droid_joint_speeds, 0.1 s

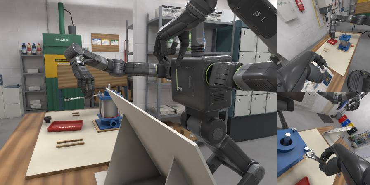R joints 96 22 -72 57 117 -93 -72, 556 -80 184, 5 3 -100, -37 93 1, 10, tips 15 34 124, 24 58 125, 6 58 125, -10 43 55, -22 42 50. L joints 109 78 -61 98 125 -95 8, 360 331 343, -22 -31 -93, -82 58 0, 14, tips 15 -32 125, 24 -62 125, 6 -61 125, -10 -40 66, -21 -39 59. Torso joints 247. Base. Camera 652 824 343, -36 -92 -16, -93 36 1

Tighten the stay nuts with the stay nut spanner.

[0.00, 0.00, 0.00, 0.00, 0.00, 0.00, 0.00, 1.00, 0.000, 0.000, 0.000, 0.000, 0.000, 0.000, 0.000, 0.000, 0.000, 0.000, 0.000, 0.000, 0.000, 0.000, 0.000, 0.00, 0.00, 0.00, 0.00, 0.00, 0.00, 0.00, 0.85, 0.000, 0.000, 0.000, 0.000, 0.000, 0.000, 0.000, 0.000, 0.000, 0.000, 0.000, 0.000, 0.000, 0.000, 0.000, 0.000, 0.000, 0.000, 0.00]
